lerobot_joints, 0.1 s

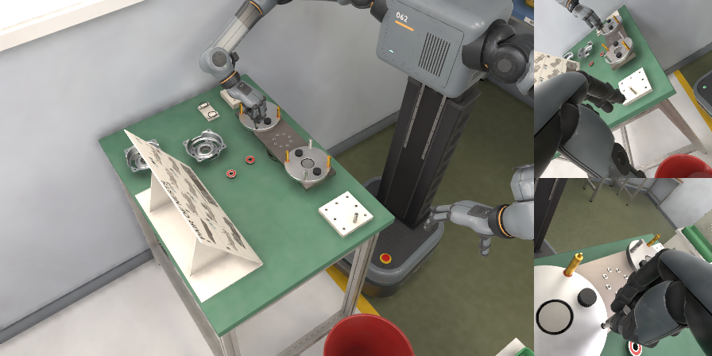R joints 23 78 -41 84 -58 81 70, 439 -324 106, -1 7 -100, -30 95 7, 0, tips 17 39 123, 24 57 125, 6 54 124, -13 42 57. L joints 7 78 7 106 118 -93 -67, 449 380 242, 0 0 -100, 0 100 0, 96, tips 17 13 122, 29 -106 123, 6 -107 125, -18 -107 121. Torso joints 738. Base. Camera 1109 502 1124, -41 -47 -78, -74 68 -3
{"right_j1.pos": 22.9, "right_j2.pos": 77.6, "right_j3.pos": -40.8, "right_j4.pos": 83.6, "right_j5.pos": -57.8, "right_j6.pos": 81.1, "right_j7.pos": 69.9, "right_grip.pos": 0, "right_thumb_x.pos": 16.9, "right_thumb_y.pos": 38.7, "right_thumb_z.pos": 123.0, "right_index_x.pos": 24.4, "right_index_y.pos": 56.9, "right_index_z.pos": 124.5, "right_middle_x.pos": 5.6, "right_middle_y.pos": 54.2, "right_middle_z.pos": 124.1, "right_ring_x.pos": -13.5, "right_ring_y.pos": 42.0, "right_ring_z.pos": 57.3, "left_j1.pos": 6.8, "left_j2.pos": 78.4, "left_j3.pos": 6.8, "left_j4.pos": 105.8, "left_j5.pos": 117.5, "left_j6.pos": -92.8, "left_j7.pos": -67.1, "left_grip.pos": 100, "left_thumb_x.pos": 16.9, "left_thumb_y.pos": 12.7, "left_thumb_z.pos": 122.0, "left_index_x.pos": 29.1, "left_index_y.pos": -106.0, "left_index_z.pos": 123.5, "left_middle_x.pos": 5.6, "left_middle_y.pos": -106.9, "left_middle_z.pos": 124.6, "left_ring_x.pos": -18.0, "left_ring_y.pos": -107.0, "left_ring_z.pos": 121.0, "t1.pos": 738.4, "forward.pos": 0.0, "left.pos": 0.0, "turn_left.pos": 0.0}

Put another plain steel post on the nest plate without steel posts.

{"right_j1.pos": 22.7, "right_j2.pos": 76.8, "right_j3.pos": -41.3, "right_j4.pos": 82.8, "right_j5.pos": -58.3, "right_j6.pos": 80.6, "right_j7.pos": 69.2, "right_grip.pos": 0, "right_thumb_x.pos": 18.0, "right_thumb_y.pos": 46.8, "right_thumb_z.pos": 120.4, "right_index_x.pos": 24.4, "right_index_y.pos": 51.9, "right_index_z.pos": 122.8, "right_middle_x.pos": 5.6, "right_middle_y.pos": 51.1, "right_middle_z.pos": 122.5, "right_ring_x.pos": -13.3, "right_ring_y.pos": 41.7, "right_ring_z.pos": 57.5, "left_j1.pos": 6.7, "left_j2.pos": 78.4, "left_j3.pos": 6.9, "left_j4.pos": 105.8, "left_j5.pos": 117.6, "left_j6.pos": -92.8, "left_j7.pos": -67.1, "left_grip.pos": 100, "left_thumb_x.pos": 16.9, "left_thumb_y.pos": 12.7, "left_thumb_z.pos": 122.0, "left_index_x.pos": 29.1, "left_index_y.pos": -106.0, "left_index_z.pos": 123.5, "left_middle_x.pos": 5.6, "left_middle_y.pos": -106.9, "left_middle_z.pos": 124.6, "left_ring_x.pos": -18.0, "left_ring_y.pos": -107.0, "left_ring_z.pos": 121.0, "t1.pos": 738.4, "forward.pos": 0.0, "left.pos": 0.0, "turn_left.pos": 0.0}
